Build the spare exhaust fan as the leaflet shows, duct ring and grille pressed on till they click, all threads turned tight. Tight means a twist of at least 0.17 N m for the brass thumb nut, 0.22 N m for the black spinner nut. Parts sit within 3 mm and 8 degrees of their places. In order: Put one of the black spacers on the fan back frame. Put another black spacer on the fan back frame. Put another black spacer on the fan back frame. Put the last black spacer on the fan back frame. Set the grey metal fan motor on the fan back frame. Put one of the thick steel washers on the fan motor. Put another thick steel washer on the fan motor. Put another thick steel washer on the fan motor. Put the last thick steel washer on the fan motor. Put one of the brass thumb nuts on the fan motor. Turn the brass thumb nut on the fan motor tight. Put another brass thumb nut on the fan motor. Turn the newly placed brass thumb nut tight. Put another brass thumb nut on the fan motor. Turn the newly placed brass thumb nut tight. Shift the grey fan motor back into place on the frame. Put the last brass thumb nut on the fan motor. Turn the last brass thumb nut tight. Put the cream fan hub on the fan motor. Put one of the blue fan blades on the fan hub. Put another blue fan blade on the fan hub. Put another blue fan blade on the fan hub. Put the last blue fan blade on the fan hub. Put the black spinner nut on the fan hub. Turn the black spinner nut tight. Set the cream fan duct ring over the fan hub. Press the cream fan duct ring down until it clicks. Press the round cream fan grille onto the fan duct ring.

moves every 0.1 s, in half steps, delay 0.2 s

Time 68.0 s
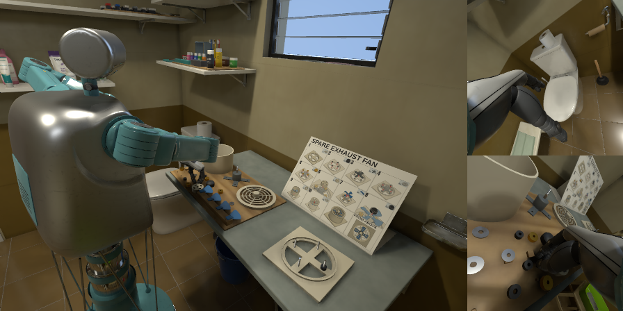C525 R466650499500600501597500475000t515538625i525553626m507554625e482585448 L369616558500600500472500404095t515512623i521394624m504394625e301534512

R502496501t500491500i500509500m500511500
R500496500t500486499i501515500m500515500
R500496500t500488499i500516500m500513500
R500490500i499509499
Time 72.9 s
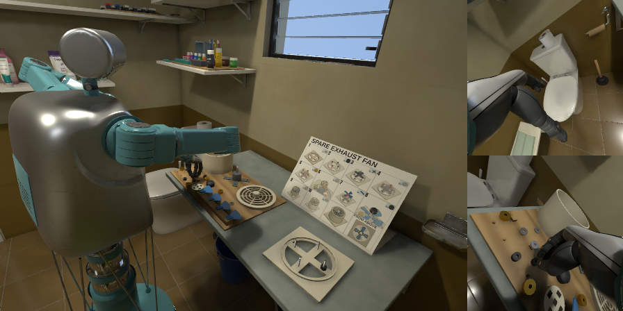C525 R463644503500600500558500581002t516539622i523555625m506558624e502572438 L369617558500600500472500404095t515512623i521394624m504394625e301534512

R596486412498526499500t499499502e557482410
R595490409498526499500t500500501i500498501m500497501e550484406
R591492408500528500500t500503500i500497500m500496500e543484400
R575494421500524500500t500504500m500496500e530488413
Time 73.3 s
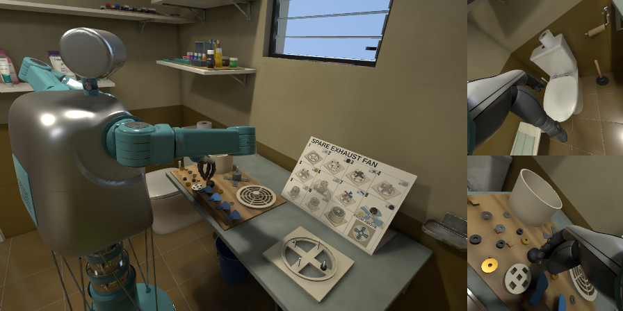C525 R481639488500600500571500571001t515539624i524554625m506556625e514567422 L369616558500600500472500404095t515512623i521394624m504394625e301534512

R540498457t500501500i500499500m501500500
R511500489t501505498i499497499m500498499
Rt501510496i498494498m500496498
Rt501513495i498492497m499494497
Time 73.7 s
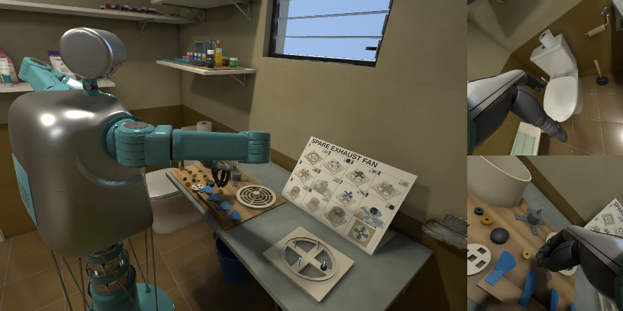C525 R496637473499600501581500559000t515541624i524552626m506553625e521564405 L369616558500600500471500404095t515512623i521394624m504394625e301533512

Rt500503499i499497499m500499500
R500500500t501501500i500499500
Rt500494502i501508502m500498499
Rt500479504i501524504m499489483
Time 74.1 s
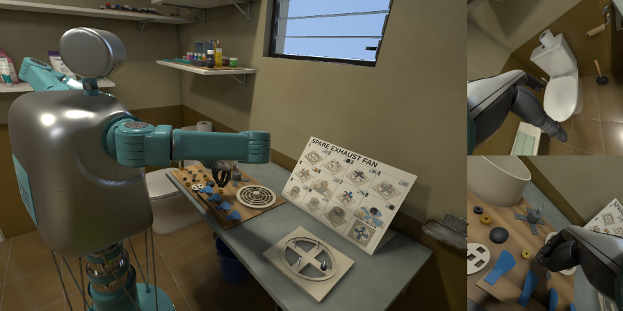C525 R496637473500600500581500559000t515543623i524550625m506552625e520564405 L369616558500600500472500404095t515512623i521394624m504394625e301534512

Rt498459502i496542501m499487465
Rt501459500i493543498m500495457
Rt501467496i493529495m501501471
Rt501480496i494516496
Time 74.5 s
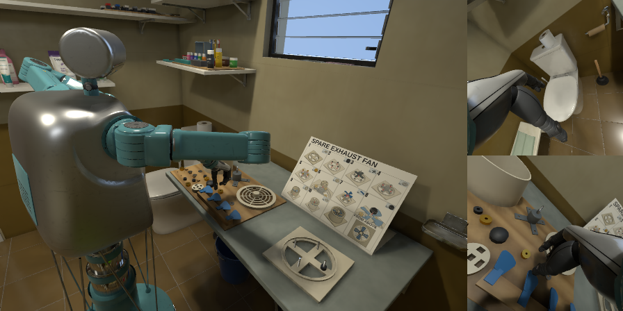C525 R496637473500600500581500559031t514515628i523583629m505539598e520564405 L369616558500600500472500404095t515512623i521394624m504394625e301534512

Rm501501496
Rm500502497
hold
hold
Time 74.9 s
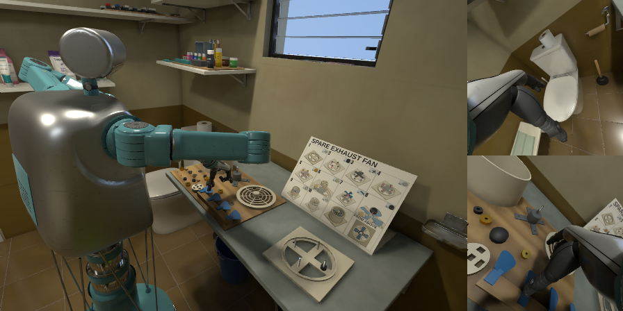C525 R496637473500600500581500559070t515489623i516606624m506542576e520564405 L369616558500600500472500404095t515512623i521394624m504394625e301534512

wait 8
R492498508500498500500t500507502i500493502
R481496518500496500500t500512502i500487502
R472496528500494500500t500515501i500484501
R467496531500492500500t500511500i500488500
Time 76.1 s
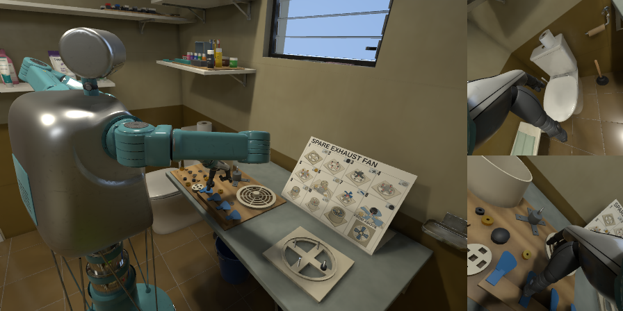C525 R494637474500600501580500560067t515491624i516602625m506543575e520564406 L369616558500600500472500404095t515512623i521394624m504394625e301534512

R465496532500492500500t500509499i500490499
R466496532500492500500t500510500i500488500e485498541
R466498532500492500500t500512500i500488500e483498541
R466498532500492500500t500512500i500488500e483500539
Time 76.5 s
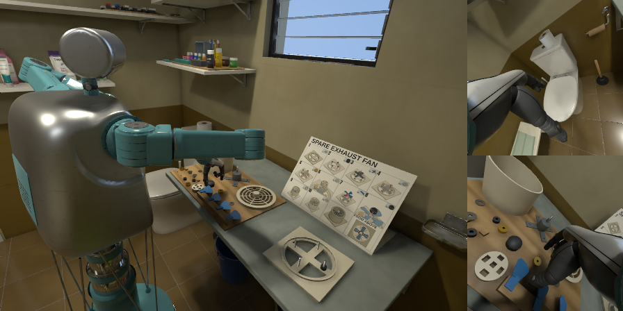C525 R488636480500600500577500564043t515506624i516585625m506543575e518565413 L369616558500600500472500404095t515512623i521394624m504394625e301534512

R465498532500492500500t500510500i500488500e481504539
R464500534500492500500t500509500i500495500e480504538
R464500534500492500500t500509500i500496500e480504536
R466502532500492500500t500501499i500497499m500500499e478504536
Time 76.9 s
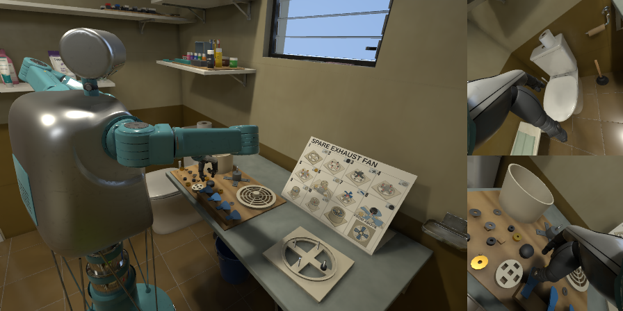C525 R480636487500600500573500568022t515520625i516570625m506543575e514565421 L369616558500600500472500404095t515512623i521394624m504394625e301534512

R466504532500492500500t501506498i501489498m500500498
R466504532500492500500t500503500i499498500m501500500
R465504532500492500500t500506499i500497499m500500499
R466504532502492501500t499498501i499503501m500500501
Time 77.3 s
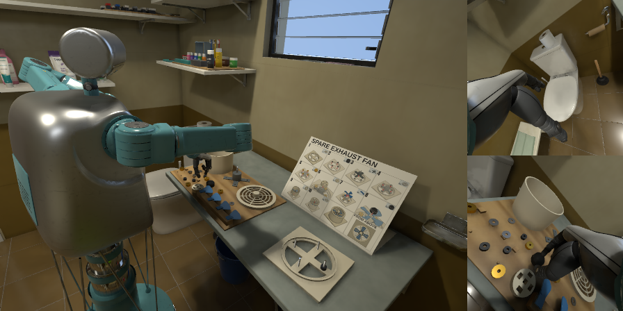C525 R473636494500600500569500573012t516526623i516563624m506543573e510566429 L369616558500600500472500404095t515512623i521394624m504394625e301534512

R466506532502492501500t500501500i500499500
R467508531500492500500t501507498i501492498m500500498e473504530
R470508527500494500500t500500501i500502500m500500501e474500528
R477506523500496500500i499504501m500500501
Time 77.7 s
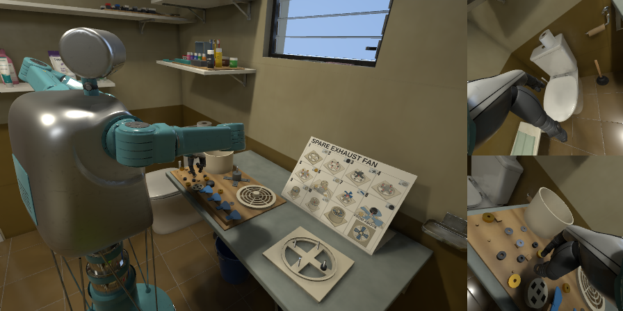C525 R466638501500600500565500576010t515528624i516564625m506543574e504568435 L369616558500600500472500404095t515512623i521394624m504394625e301534512

R486504513t499496501
R495500505500498500500
hold
hold
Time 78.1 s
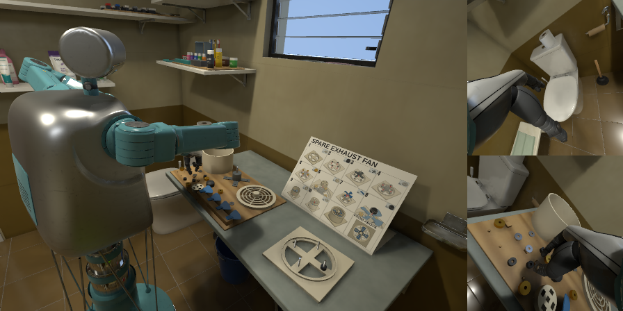C525 R461639505500600499562500578011t515528624i515565625m506543574e500569440 L369617558500600500472500404095t515512623i521394624m504394625e301534512

hold
R502514501502500501500
R502530501
R502540501
R501542502t500503500i500498500
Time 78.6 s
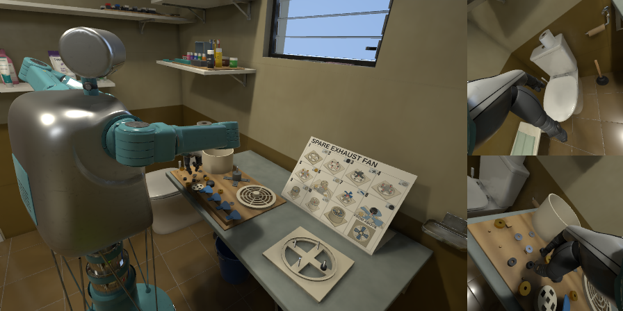C525 R462639505500600500562500578012t515528624i515565625m506543574e500569440 L369616558500600500472500404095t515512623i521394624m504394625e301534512

R500540500t500505500i500496500
R500532500i500495500
R500518500t500504500i500495500
Rt500501500i501495500
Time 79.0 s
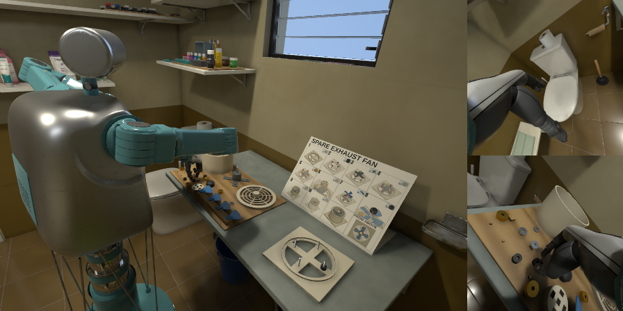C525 R462648505500600500562500578008t515530624i515564625m506543574e499575440 L369616558500600500472500404095t515512623i521394624m504394625e301534512

Rt500504499i500496499m500500499
Rt501509497i502492497m500500497
Rt501513496i502488496
Ri502489496m500500497
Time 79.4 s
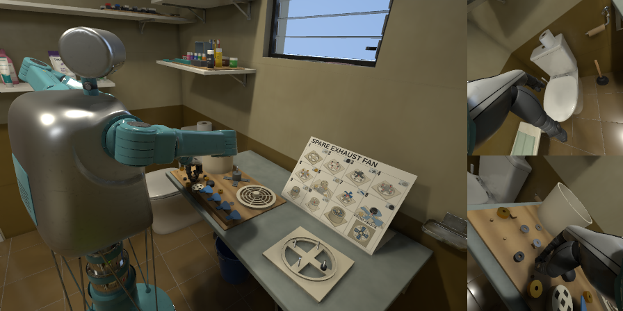C525 R462650505500600501562499578005t515532624i515560626m506543574e498576439 L369616558500600500472500404095t515512623i521394624m504394625e301534512

Ri502488496m500500497
R499492498m500500497e501490504
R499476498m500500497e505480503
R513460489500502500500e517472492
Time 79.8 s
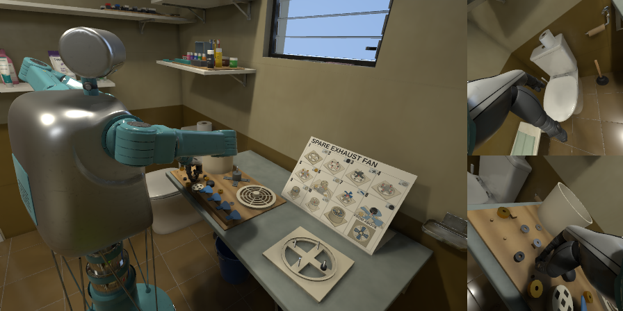C525 R462650505500600501562499578004t515533624i516560625m506544570e498576439 L369616558500600500472500404095t515512623i521394624m504394625e301534512

R537452471500506500500t502512496m500500497e537466471
R562458446500510500500e554466446
R582472427500512500500m500500497e564472424
R593484415498514499500e564478407
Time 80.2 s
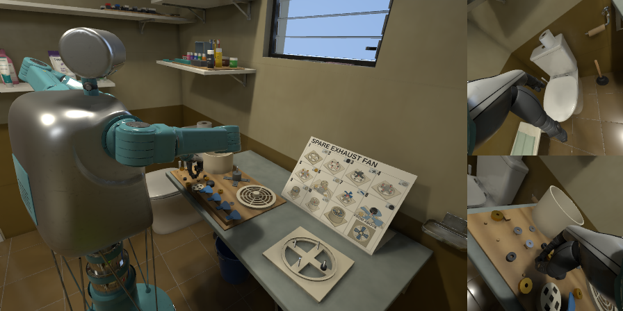C525 R465643502500600501563499577003t515533624i516560625m507544567e502571437 L369616558500600500472500404095t515512623i521394624m504394625e301533512

R594488411498516499500m500501498e561480396
R593490409500516500500e550480391
R591494406500514500500e541480385
R589494406498514499500e532482380
